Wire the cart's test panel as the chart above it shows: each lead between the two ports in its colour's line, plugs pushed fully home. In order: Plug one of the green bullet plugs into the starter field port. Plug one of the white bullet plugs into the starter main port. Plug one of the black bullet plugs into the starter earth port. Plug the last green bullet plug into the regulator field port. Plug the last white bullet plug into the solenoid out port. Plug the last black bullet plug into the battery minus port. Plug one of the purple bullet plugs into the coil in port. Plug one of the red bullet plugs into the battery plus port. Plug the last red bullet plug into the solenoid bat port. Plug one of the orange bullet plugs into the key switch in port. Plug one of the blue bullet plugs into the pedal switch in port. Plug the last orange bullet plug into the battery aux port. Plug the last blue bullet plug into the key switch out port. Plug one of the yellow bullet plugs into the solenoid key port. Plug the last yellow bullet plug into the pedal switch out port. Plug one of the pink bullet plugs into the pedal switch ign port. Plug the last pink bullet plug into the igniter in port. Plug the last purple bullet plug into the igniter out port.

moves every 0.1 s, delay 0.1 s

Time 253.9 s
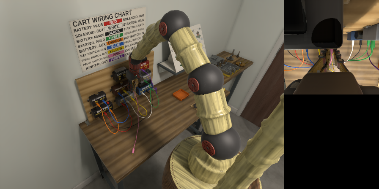C541 R477689481488598514576500565011e526552402

R496497504
R493498507501501501500
R492498509502501501500
R492497509
R491497511503500502500
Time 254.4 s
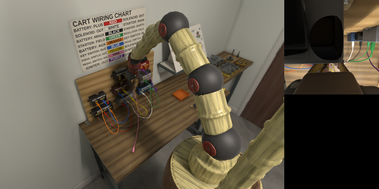C541 R475689482488598514576500564011e524554403

R490497513
R492496510
R493496509
R496497505502500502500
R500498501501500501500
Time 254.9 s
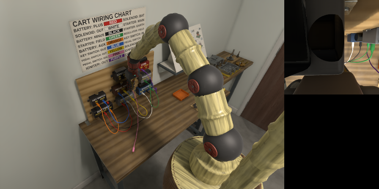C541 R475689483488598514576500565011e524555404

R501498500
hold
R500498500
hold
R500498500501500500510
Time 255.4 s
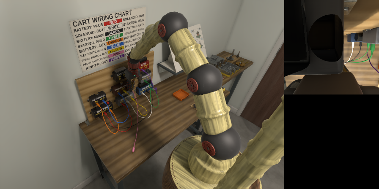C541 R475689483488598514576500565011e524553403

R500498500501500500509
hold
hold
hold
hold
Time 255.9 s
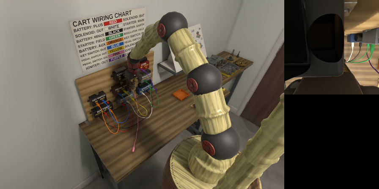C541 R475689483488598515576500565020e525553403

hold
hold
R501492497
R502485495
R505478489500496501500
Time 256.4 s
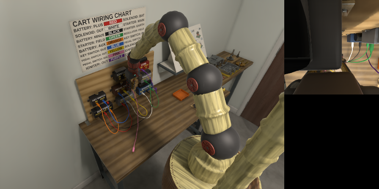C541 R475685482488598515576500565020e525551401

R509476481499491501500
R514476472499483501500
R516480464499477500500
R517483459499474500500
R517484458498472500500
